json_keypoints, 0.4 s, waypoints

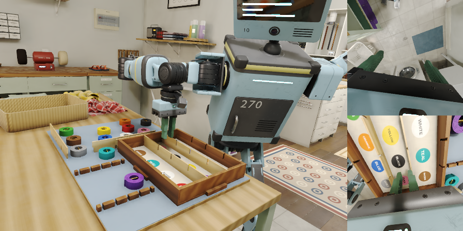R 329 -426 983, 0 0 -100, 54 -84 0, 16. L 418 345 1223, 0 0 -100, 0 100 0, 110. Base. Camera 1077 -486 1278, -95 10 -29, 8 99 8
{"right": {"points": [328.6, -425.8, 1103.2, 319.1, -411.1, 983.1, 338.7, -441.5, 983.3]}, "left": {"points": [417.9, 344.6, 1342.7, 418.0, 409.6, 1222.7, 418.2, 279.6, 1222.7]}, "base": [0.0, 0.0, 0.000]}

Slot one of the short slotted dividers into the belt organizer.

{"right": {"points": [305.3, -544.3, 1103.1, 295.3, -529.0, 983.1, 314.9, -559.5, 983.1]}, "left": {"points": [418.0, 344.9, 1342.8, 418.0, 409.9, 1222.8, 418.3, 279.9, 1222.7]}, "base": [0.0, 0.1, 0.000]}
